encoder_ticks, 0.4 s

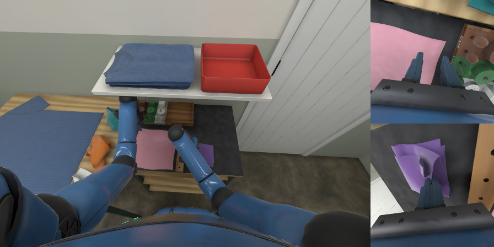R joints -37 16 87 -26 -114 28, 459 -37 42, 8 -44 -90, 0 90 -44, 3. L joints 9 27 80 0 -107 -99, 589 296 72, 0 0 -100, 100 0 0, 38. Torso joints 619. Head 3 54. Camera 103 4 794, 58 3 -81, 5 -100 0
1624,2232,3040,1757,755,2366,3,2150,2360,2955,2047,830,923,38,619,2081,2667

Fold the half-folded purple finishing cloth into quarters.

1608,2264,2965,1754,756,2394,0,2150,2360,2955,2047,830,923,39,619,2083,2667
